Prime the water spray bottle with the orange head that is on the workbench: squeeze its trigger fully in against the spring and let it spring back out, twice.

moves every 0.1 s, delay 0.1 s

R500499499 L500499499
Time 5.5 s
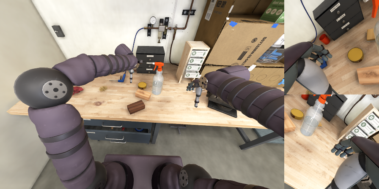C546 R578608349500600500503500600114t515476637i521609641m504609641r487610636l472611618e571537232 L482611406500600500497500400114t515524637i521391641m504391641r487390636l472389618e444541294

L501500499501501497500
L502500499503502493500
L504501499505502488500
L507501499507503483500
L509503498508503480500
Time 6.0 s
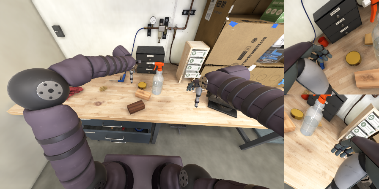C546 R578608349500600500503500600114t515476637i521609641m504609641r487610636l472611618e571537232 L484611406509600503495504400114t515524637i521391641m504391641r487390636l472389618e442541293

L509504498508502478500
L510503498507501478500
L511503499506500477500
L512503499505499477500
L512503499505497477500
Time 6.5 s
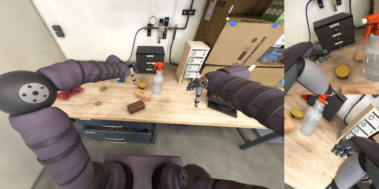C546 R578608349500600500503500600114t515476637i521609641m504609641r487610636l472611618e572537232 L490613407537592512495515401114t515524637i521391641m504391640r487390636l472389618e437540290

L513503498504496478500
L514503498504494478500
L515503498503493478500
L517503497503492478500
L517503496502490479500
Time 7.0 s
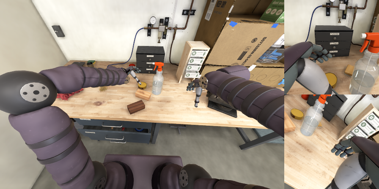C546 R578608349500600500503500600114t515476637i521609641m504609641r487610636l472611618e572537232 L498613407566572522509521403114t515524637i521391641m504391640r487390636l472389618e436540290

L517502496502488480500
L518502496501487481500
L518502496501486482500
L519501495501484483500
L519500495501483484500
